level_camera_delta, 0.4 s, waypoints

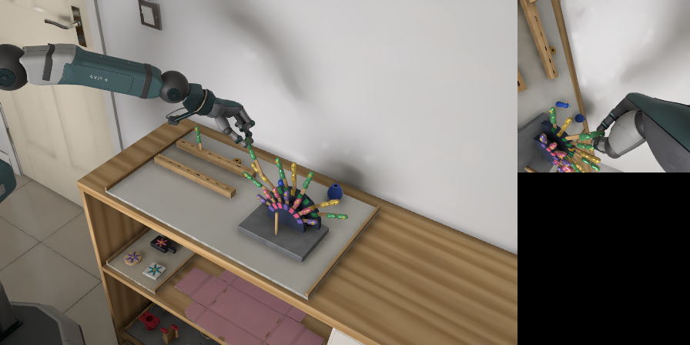R -30 843 1204, 56 72 -41, 57 2 82, 2, tips 15 33 124, 16 56 126, 6 43 72. Base. Camera 1075, 0 62 79, 100 0 0

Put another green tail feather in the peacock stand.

R535531495497499496498t500502500i500499500m500500501 B500500500
